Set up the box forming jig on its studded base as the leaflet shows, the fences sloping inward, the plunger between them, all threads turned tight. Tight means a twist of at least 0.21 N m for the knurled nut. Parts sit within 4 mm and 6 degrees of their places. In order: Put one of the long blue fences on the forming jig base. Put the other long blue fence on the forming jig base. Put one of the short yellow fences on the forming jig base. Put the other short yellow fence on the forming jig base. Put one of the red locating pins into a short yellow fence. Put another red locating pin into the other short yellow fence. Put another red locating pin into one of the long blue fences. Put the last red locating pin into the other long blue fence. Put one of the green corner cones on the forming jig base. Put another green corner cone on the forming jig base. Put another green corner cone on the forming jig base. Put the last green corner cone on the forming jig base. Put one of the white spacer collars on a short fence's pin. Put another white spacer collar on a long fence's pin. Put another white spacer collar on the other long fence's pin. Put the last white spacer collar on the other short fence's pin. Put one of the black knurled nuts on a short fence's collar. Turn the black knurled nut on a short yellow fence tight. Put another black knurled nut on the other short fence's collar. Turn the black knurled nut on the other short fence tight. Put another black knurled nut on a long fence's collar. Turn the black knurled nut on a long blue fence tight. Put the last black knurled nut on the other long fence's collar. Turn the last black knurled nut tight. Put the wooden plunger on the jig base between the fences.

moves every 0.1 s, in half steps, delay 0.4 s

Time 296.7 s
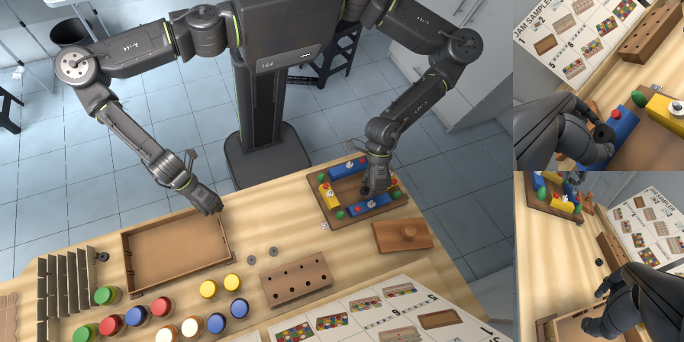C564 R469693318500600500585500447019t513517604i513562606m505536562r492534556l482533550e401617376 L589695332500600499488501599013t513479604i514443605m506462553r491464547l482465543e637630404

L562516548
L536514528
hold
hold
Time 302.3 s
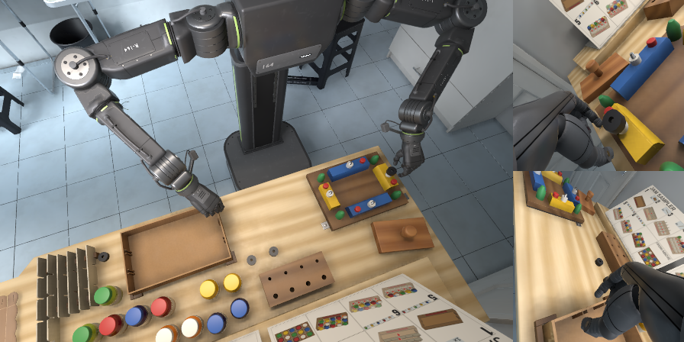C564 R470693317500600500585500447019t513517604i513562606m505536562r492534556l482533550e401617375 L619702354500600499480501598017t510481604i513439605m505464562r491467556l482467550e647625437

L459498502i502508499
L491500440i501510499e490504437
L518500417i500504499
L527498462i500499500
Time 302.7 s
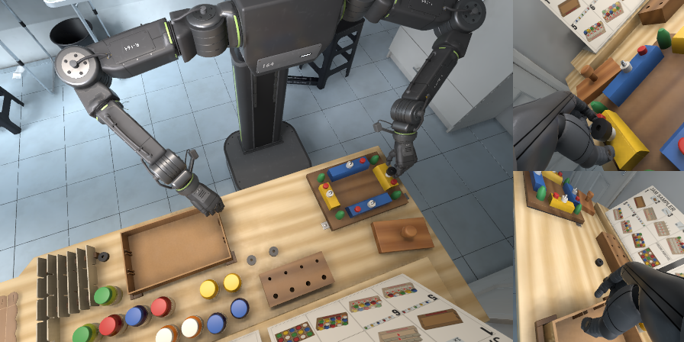C564 R470693317500600500585500447019t513517604i513562606m505536562r492534556l482533550e401617375 L613702351500600499480501598020t512481604i511434606m505464562r491467556l482467550e647627433

L533498514
L543496532
L554498515t496502500
L558500485t491501500
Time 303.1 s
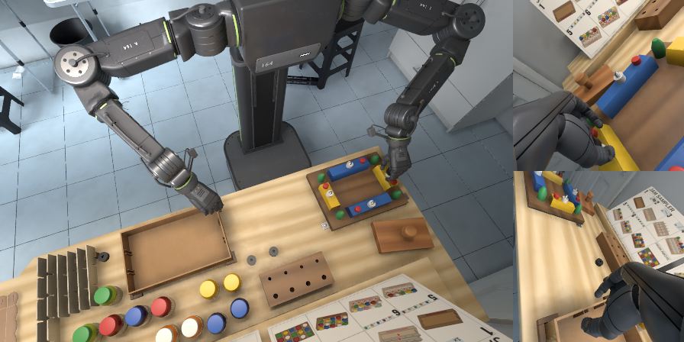C564 R469693318500600500585500447019t513517604i513562606m505536562r492534556l482533550e401617376 L609702345500600499480501598016t512482604i513442605m505464562r491467556l482467550e645628425

L544500501t490495499
L510500563t492489499i499500500
L483500587t498493499
L472496542t501498500
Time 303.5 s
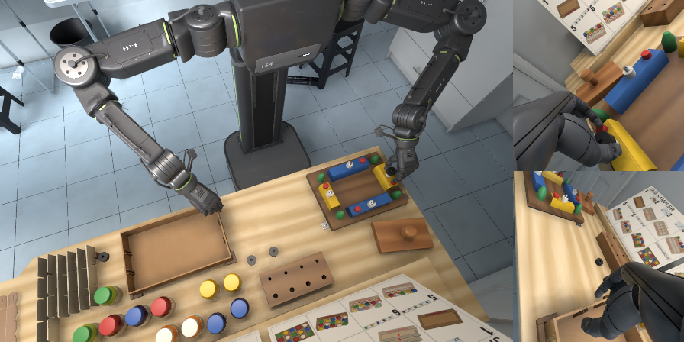C564 R469693318500600500585500447019t513517604i513562606m505536562r492534556l482533550e401617376 L615701347500600499480501598023t521487605i513440605m505464562r491467556l482467550e646627429

L466498490t503500500
L455500470
L444500490e494510462
L439500520t501501500i502505500
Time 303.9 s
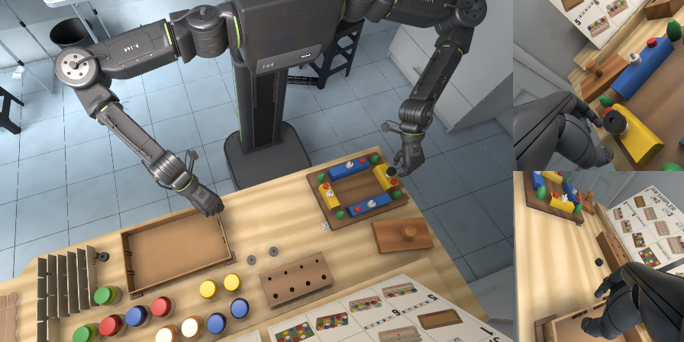C564 R470693317500600500585500447019t513517604i513562606m505536562r492534556l482533550e401617375 L619702353500600499480501598017t509481604i513440605m505464562r491467556l482467550e647625437

L459498502i502508500
L493500440i502510500
L518500417i500504500
L527500462i499500500
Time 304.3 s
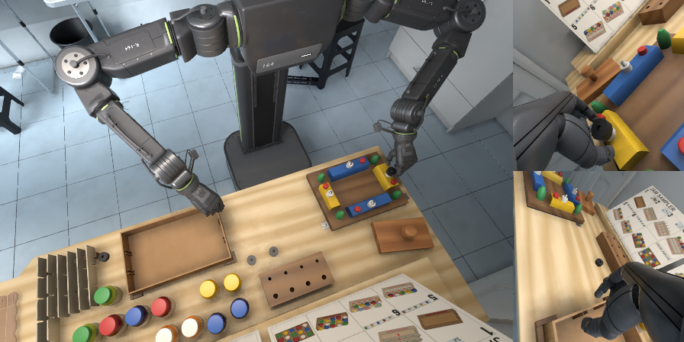C564 R470693317500600500585500447019t513517604i513562606m505536562r492534556l482533550e401617375 L613702351500600499480501598020t512481604i511433605m505464562r491467556l482467550e647627432

L532498512i499498500
L543496532
L554496515t496501501
L558498485t491500500
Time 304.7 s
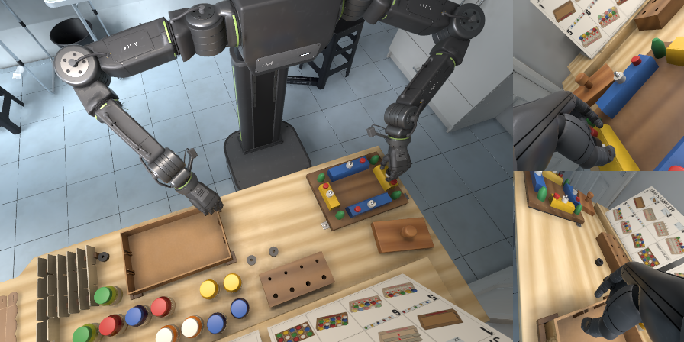C564 R469693318500600500585500447019t513517604i513562606m505536562r492534556l482533550e401617376 L609702345500600500480500598017t513482604i513441606m505464562r491467556l482467550e645629425

L542500502t490494500e503488510
L510502563t493489499e506486554
L483500585t498493499e506488564
L472496542t502499500
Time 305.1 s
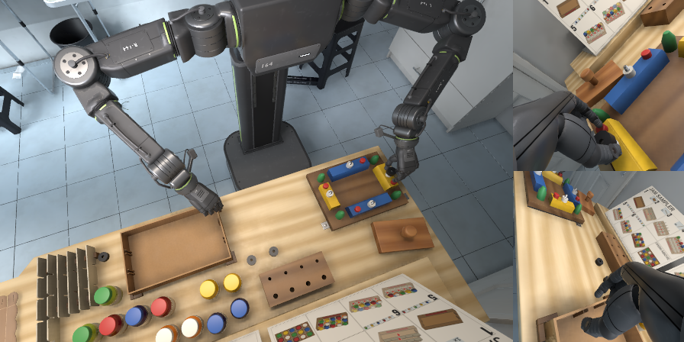C564 R469693318500600500585500447019t513517604i513562606m505536562r492534556l482533550e401617376 L615701347500600499480501598023t520487605i513440606m505464562r491467556l482467550e646627430

L466496490t503501500
L458500472
L443500488
L439498520i502505499
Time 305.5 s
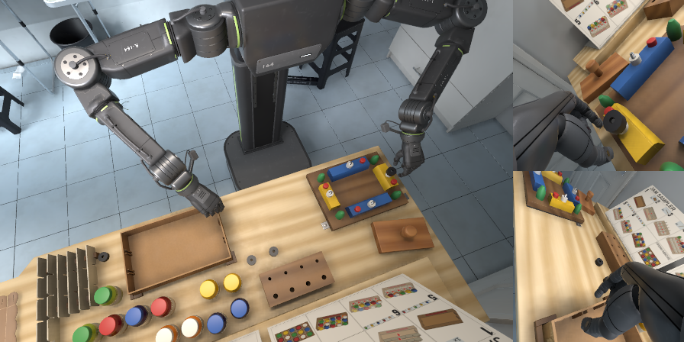C564 R470693317500600500585500447019t513517604i513562606m505536562r492534556l482533550e401617375 L619702353500600499480501598017t509481604i512440606m505464562r491467556l482467550e647625437

L459498502i502508499
L492500438i502510499e490506437
L518500417
L527500460i499500500
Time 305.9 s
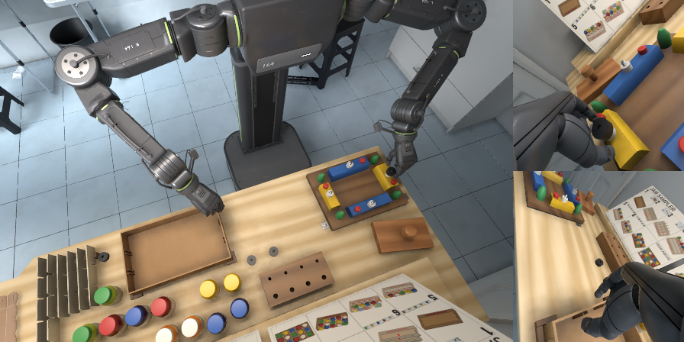C564 R470693317500600500585500447019t513517604i513562606m505536562r492534556l482533550e401617375 L613702351500600499480501598021t512482604i511433606m505464562r491467556l482467550e647627432

L533498514
L543496532i499498500
L554498515
L558498485t491501500
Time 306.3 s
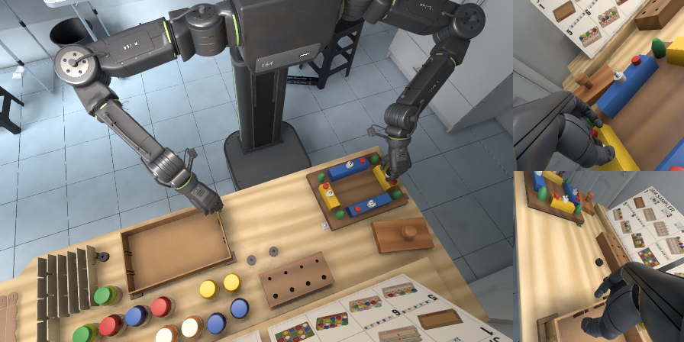C564 R469693318500600500585500447019t513517604i513562606m505536562r492534556l482533550e401617376 L609702345500600499480501598017t512482604i514441605m505464562r491467556l482467550e645628425

L544500501t490495499
L510500563t492489499
L483500585t498493499
L472496542t501498500
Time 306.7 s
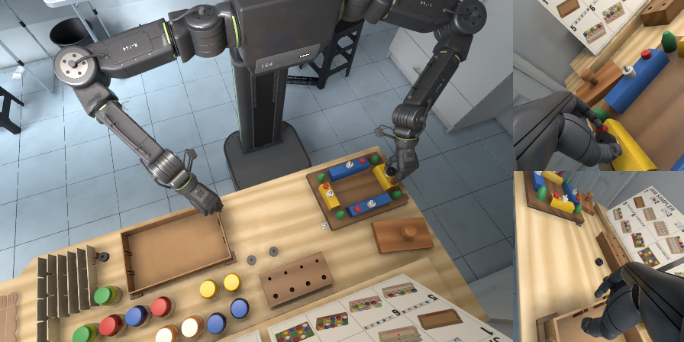C564 R469693318500600500585500447019t513517604i513562606m505536562r492534556l482533550e401617376 L615701347500600499480501598023t521487605i513440605m505464562r491467556l482467550e646627429

L464498491t503500500
L456500472
L444500490e495510464
L441498519t501501500e496508485
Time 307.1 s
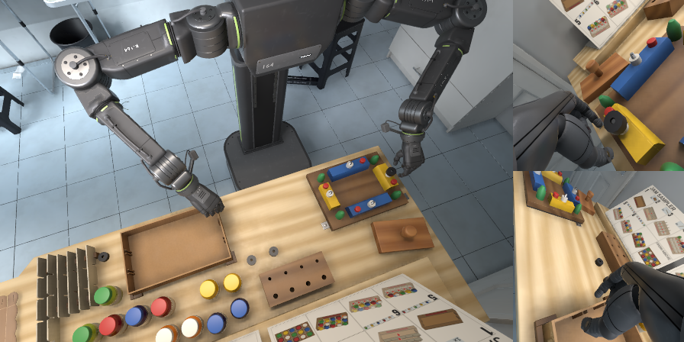C564 R470693317500600500585500447019t513517604i513562606m505536562r492534556l482533550e401617375 L619702353500600499480501598017t509481604i512440605m505464562r491467556l482467550e647625437

L459498502i502508500e496506476
L492500438i502510500e488510437
L512500404e486504423
L513498424i500501500e487504443
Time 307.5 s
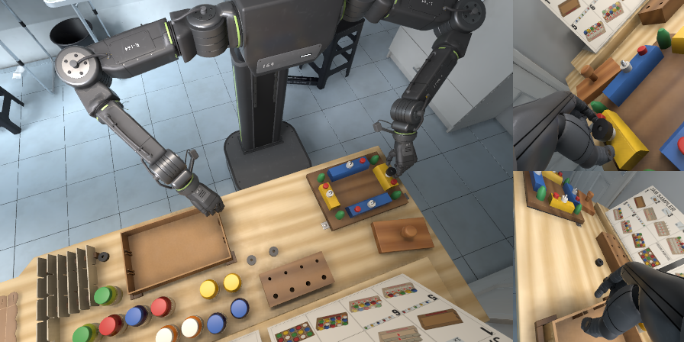C564 R470693317500600500585500447019t513517604i513562606m505536562r492534556l482533550e401617375 L613702351500600499480501598020t512481604i511433605m505464562r491467556l482467550e647627433

Li499498500e494502477
hold
hold
hold
